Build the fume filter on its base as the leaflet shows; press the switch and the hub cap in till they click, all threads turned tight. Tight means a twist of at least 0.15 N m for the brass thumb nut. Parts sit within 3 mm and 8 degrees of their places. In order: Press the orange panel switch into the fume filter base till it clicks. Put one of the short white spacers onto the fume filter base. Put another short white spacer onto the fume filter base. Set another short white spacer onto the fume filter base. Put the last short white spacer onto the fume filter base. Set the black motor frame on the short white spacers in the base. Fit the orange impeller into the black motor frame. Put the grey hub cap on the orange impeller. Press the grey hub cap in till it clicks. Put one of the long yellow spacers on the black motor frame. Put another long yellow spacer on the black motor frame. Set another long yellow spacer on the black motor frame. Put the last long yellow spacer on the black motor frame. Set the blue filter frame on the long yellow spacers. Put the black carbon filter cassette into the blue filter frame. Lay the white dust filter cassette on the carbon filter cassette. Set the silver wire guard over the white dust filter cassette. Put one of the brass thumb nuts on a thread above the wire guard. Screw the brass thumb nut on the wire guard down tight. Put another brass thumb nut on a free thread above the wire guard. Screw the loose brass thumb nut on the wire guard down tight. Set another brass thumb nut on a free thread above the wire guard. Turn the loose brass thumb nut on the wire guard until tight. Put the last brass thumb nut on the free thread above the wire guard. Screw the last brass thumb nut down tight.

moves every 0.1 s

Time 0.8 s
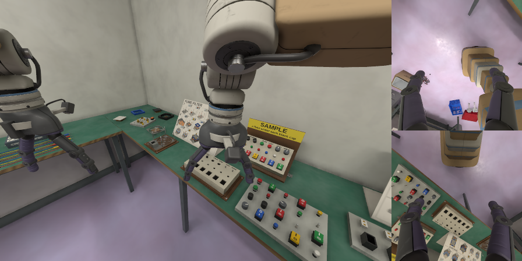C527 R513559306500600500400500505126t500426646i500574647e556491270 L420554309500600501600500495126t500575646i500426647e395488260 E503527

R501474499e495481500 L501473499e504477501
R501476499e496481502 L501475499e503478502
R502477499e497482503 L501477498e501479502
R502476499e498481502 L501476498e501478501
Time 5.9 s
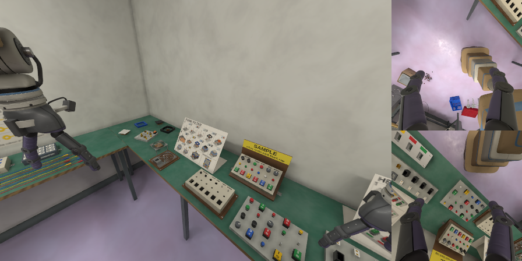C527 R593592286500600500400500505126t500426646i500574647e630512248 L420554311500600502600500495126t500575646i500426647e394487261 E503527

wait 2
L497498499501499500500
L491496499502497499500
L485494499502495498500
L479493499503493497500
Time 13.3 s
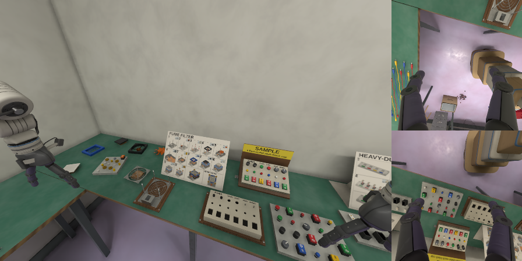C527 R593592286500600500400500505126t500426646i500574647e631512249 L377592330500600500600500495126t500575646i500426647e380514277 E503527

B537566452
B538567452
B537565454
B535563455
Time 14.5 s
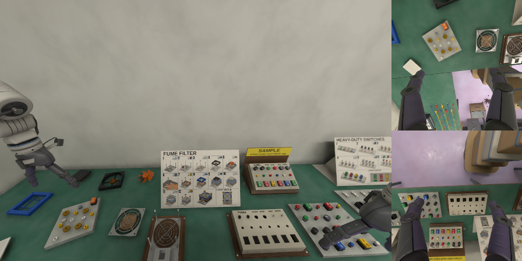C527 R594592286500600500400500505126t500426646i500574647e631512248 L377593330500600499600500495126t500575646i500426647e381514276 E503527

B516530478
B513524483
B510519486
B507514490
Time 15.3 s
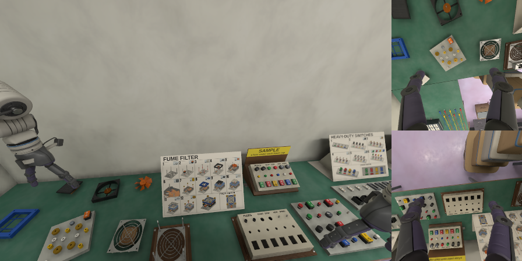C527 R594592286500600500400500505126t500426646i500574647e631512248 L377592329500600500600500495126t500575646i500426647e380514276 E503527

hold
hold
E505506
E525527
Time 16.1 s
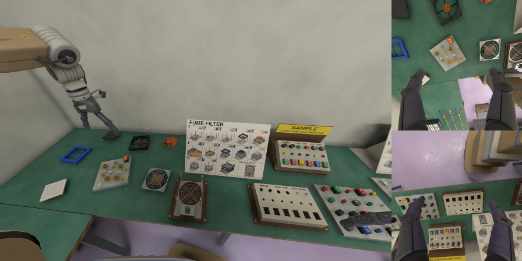C540 R604587267500600500403500526126t500426646i500574647e632507222 L401587355500600500597500474126t500575646i500426647e393509303 E515541

E552556
hold
hold
hold
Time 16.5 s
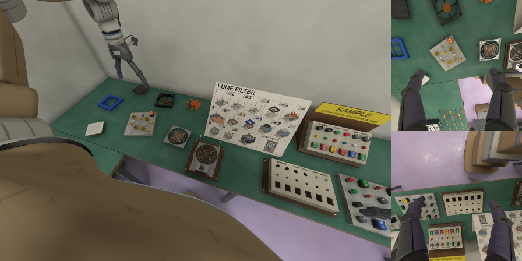C554 R609582246500600500412500547126t500426646i500574647e627502196 L432583378500600500588500453126t500575646i500426647e412505328 E528555

hold
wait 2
L500502499500499500500t500493500i500507500
L500506501501498500500t500488500i500512500
L499513503501496500500t500489500i500511500
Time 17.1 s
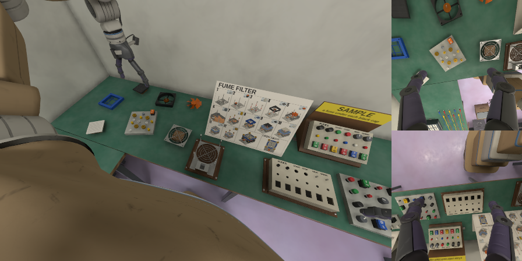C554 R609582245500600500412500547126t500426646i500574647e627502195 L433584378500600500589500454117t500567646i500433647e413505329 E528555

L498521505502494500500t500491500i500511500
L499529507502492500500t500494500i500511500
L499535509503490500500t500495500i500511500
L498539510503489499500t500495500i500511500
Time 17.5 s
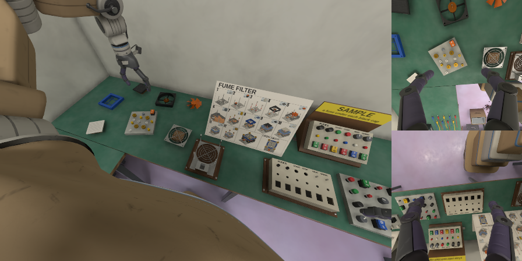C554 R610582245500600500412500547126t500426646i500574647e627502195 L432593381499600502592501462096t500558646i500445647e412512331 E528555

L498543511504488499500t500493500i500511500
L499543511504488499500t500492500i500511500e502532509
L498544512504487499500t500492500i500511500e504536509
L497543511504487499500t500492500i500512500
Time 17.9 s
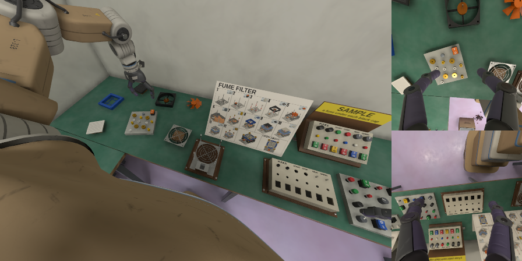C554 R609582245500600500412500547126t500426646i500574647e627502195 L432614387500600506598502481072t500548646i500460647e413524335 E528555

L498541511504489499500t500492500i500512500
L499537509504490499500t500492500i500512500
L499535508503491499500t500490500i500506500
L500529506503493499500t500488500i500506500
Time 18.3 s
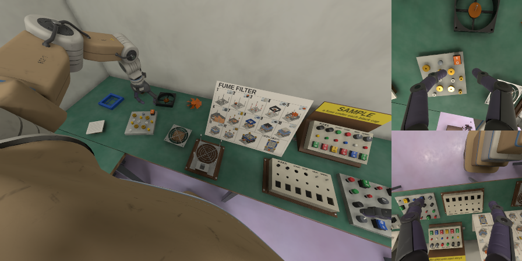C554 R609582245500600500412500547126t500426646i500574647e627502195 L431631391499599510600501496048t500538647i500473647e417535337 E528555

L500525504502495499500t500488500
L500520502t500495499i500508498
L500515501501499500500t500482494i500528489
L500509500t500493498i500509497
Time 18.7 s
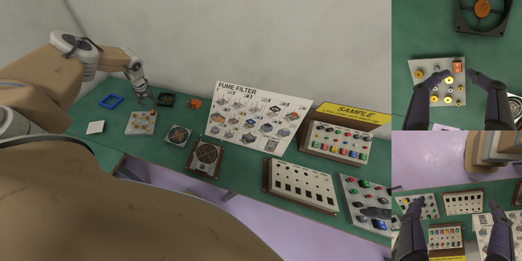C554 R609582245500600500412500547126t500426646i500574647e627502195 L431640393500599511600500501022t500524645i500485644e421542338 E528555

L500505499t500483494i500518492
Lt500506503i500484505
hold
hold
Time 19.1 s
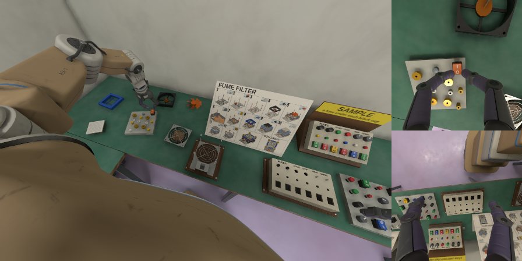C554 R609582245500600500412500547126t500426646i500574647e627502195 L431642393499599512600501501020t500520645i500484645e422543338 E528555

Li500493502
hold
hold
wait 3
L500504498500499499500
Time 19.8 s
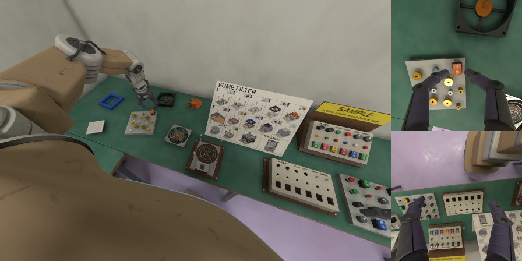C554 R609582245500600500412500547126t500426646i500574647e627502195 L431642393500599512600500501030t500523646i500477646e422543338 E528555

L500509497501498499500
L500512497
L500511498t500495500i500505500
L501508498
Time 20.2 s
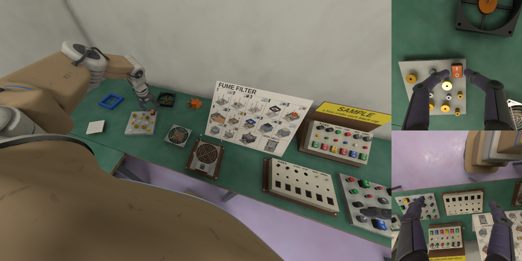C554 R609582245500600500412500547126t500426646i500574647e627502195 L431647393500599512600500503025t500521646i500479647e423547337 E528555

L500505498t500495500i500505500
L500501499500500500500t500495500i500505500
Lt500495500i500505500
Lt500496499i500506498
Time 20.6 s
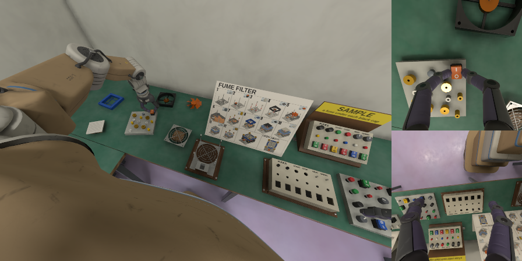C554 R609582245500600500412500547126t500426646i500574647e627502195 L431648393500599512600500503018t500517647i500482647e424548338 E528555

Lt500487494i500520491
Lt500478489i500532482
Lt500476487i500535480
L500497498t500476487i500536480
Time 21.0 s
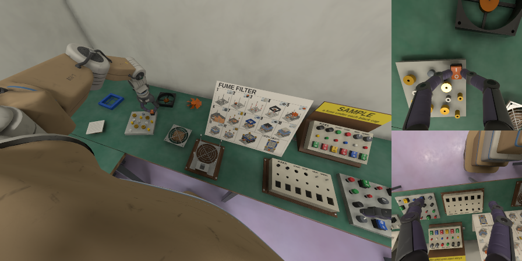C554 R609582245500600500412500547126t500426646i500574647e627502195 L431648393500599512600500503014t500515645i500484646e424548337 E528555

L500492498
L500485498
L502475496t500477488
L505467491500501500500
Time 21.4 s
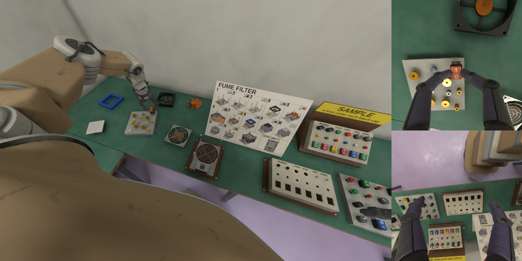C554 R609582245500600500412500547126t500426646i500574647e627502195 L432641392500599513600500502014t500515645i500484646e421544337 E528555

L513464483500502500500
L521466474500503500500
L530474464499504500500
L537481456499505500500
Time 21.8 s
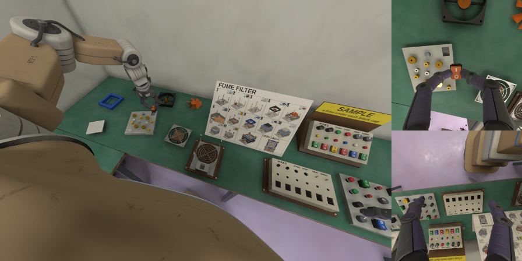C554 R609582245500600500412500547126t500426646i500574647e627502195 L442629381501599513600500498014t500515645i500484646e412534335 E528555

L541489451499505500500
L543493449499506500500
L544495448499506500500
L545495448499506500500e524496508
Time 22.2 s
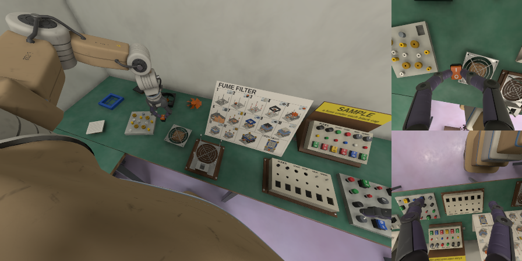C554 R610582245500600500412500547126t500426646i500574647e627502195 L459627360502599513599500489014t500515645i500484646e413532336 E528555

L545495447499506500500e533495510
L544495447499506500500e539496510
L545495447499506500500
L544496447499506500500
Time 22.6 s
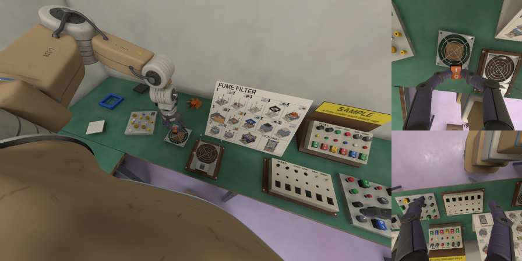C554 R609582246500600500412500547126t500426646i500574647e627502196 L475625342502599513598500482014t500515645i500484646e428530339 E528555

L545495447499506500500
L545495447499506500500e565494497
L542496450499506500500e567489490
L539498453499505500500e562493485
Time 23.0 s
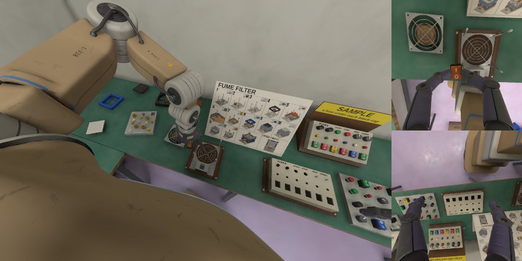C554 R609582245500600500412500547126t500426646i500574647e626502196 L493624321503599512596501473014t500515645i500484646e454528338 E528555

L534503459500505499500
L528508466500504499500
L519513476500503499500
L512519483499502500500
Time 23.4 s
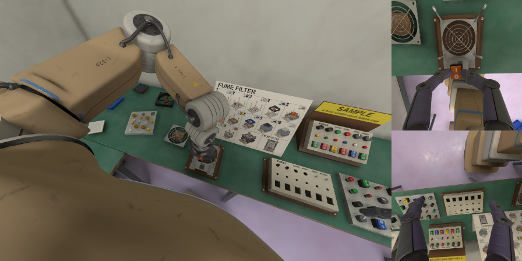C554 R609582246500600500412500547126t500426646i500574647e626502196 L506628306504599512595501468014t500515645i500484646e472531332 E528555

L506522490
L503522495
L501516498
L499510499
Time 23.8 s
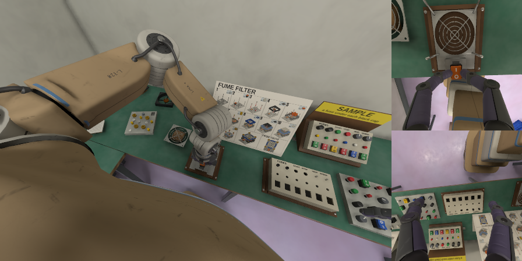C554 R609582246500600500412500547126t500426646i500574647e626502196 L508636304503599511594501467014t500515645i500484646e476538330 E528555

L498504499
hold
L499499500
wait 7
L498499500
hold
